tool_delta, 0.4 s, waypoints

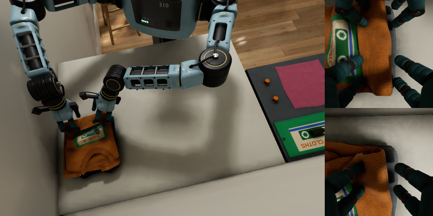R -387 681 200, -7 98 -21, -24 18 95, 43, tips 19 -29 131, 19 30 131, -19 30 131, -19 -29 131. L -281 672 228, -52 81 -28, -24 18 95, 42, tips 19 29 131, 19 -29 131, -19 -29 131, -19 29 131. Base. Camera 754, -4 93 35, 100 4 0

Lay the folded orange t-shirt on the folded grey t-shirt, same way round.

R500553484450500494501t500500500i500499500m500500500r500500500 L506549487459500471501t500500500i500500500m500500500r500500500 B500500500
